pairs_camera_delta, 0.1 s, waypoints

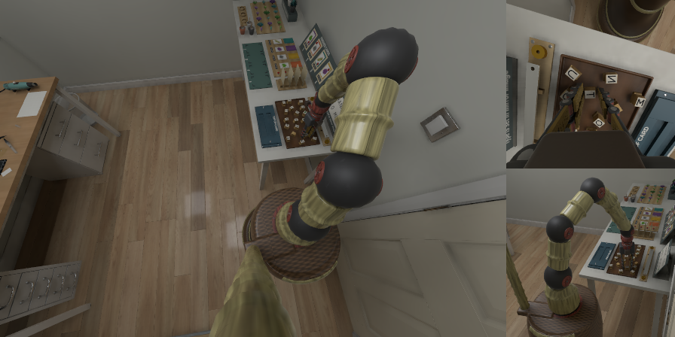R 307 -200 977, 1 37 93, -91 40 -15, 31. Base. Camera 869, 0 -37 -93

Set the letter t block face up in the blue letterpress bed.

rotation rx=+0.4 ry=-0.5 rz=-0.1 grip=-15 | base forward=+0 left=+0 turn_left=+0.1
